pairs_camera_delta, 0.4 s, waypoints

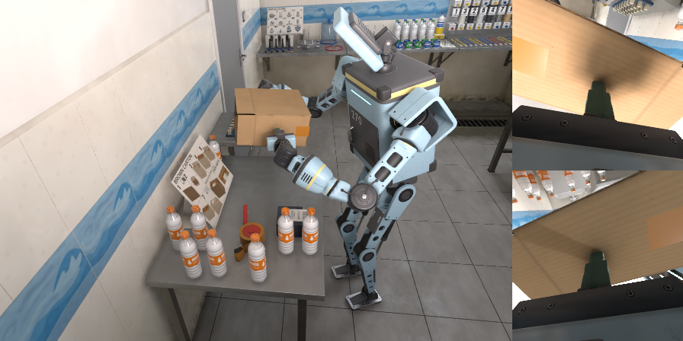R 64 -348 1648, 8 55 -83, 99 -10 3, 0. L 91 -166 1396, -8 -54 84, -99 11 -2, 0. Base. Camera 1044, -7 -83 -56

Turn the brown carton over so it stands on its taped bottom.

R: position x=+7 y=+5 z=-8 rotation rx=-2.9 ry=-22.5 rz=+32.9 grip=+1 | L: position x=+10 y=-2 z=-1 rotation rx=-2.9 ry=-22.2 rz=+33.3 | base forward=+0 left=+0 turn_left=+0.0
